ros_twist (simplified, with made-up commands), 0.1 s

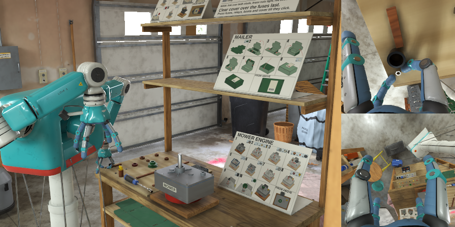R 387 -326 444, 0 1 -100, 0 100 1, 126, tips 0 -73 123, 72 0 123, 0 72 123, -72 0 123. L -79 520 11, 0 -1 -100, 100 0 0, 20, tips 0 17 111, 96 0 109, 0 -16 110, -96 0 109. Base. Camera 906 -1187 751, -31 93 -21, 95 32 -2

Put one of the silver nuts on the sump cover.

right_twist: {linear: {x: 0.000, y: 0.000, z: 0.000}, angular: {x: 0.00, y: 0.00, z: 0.00}}
right_gripper: {position: 0.126}
right_thumb: {thumb_x: 0.000, thumb_y: 0.000, thumb_z: 0.000}
right_index: {index_x: 0.000, index_y: 0.000, index_z: 0.000}
right_middle: {middle_x: 0.000, middle_y: 0.000, middle_z: 0.000}
right_ring: {ring_x: 0.000, ring_y: 0.000, ring_z: 0.000}
left_twist: {linear: {x: 0.000, y: 0.000, z: 0.000}, angular: {x: 0.00, y: 0.00, z: 0.00}}
left_gripper: {position: 0.020}
left_thumb: {thumb_x: 0.000, thumb_y: -0.014, thumb_z: 0.000}
left_index: {index_x: 0.000, index_y: 0.000, index_z: 0.000}
left_middle: {middle_x: 0.000, middle_y: 0.000, middle_z: 0.000}
left_ring: {ring_x: 0.000, ring_y: 0.000, ring_z: 0.000}
cmd_vel: {linear: {x: 0.000, y: 0.000}, angular: {z: 0.00}}
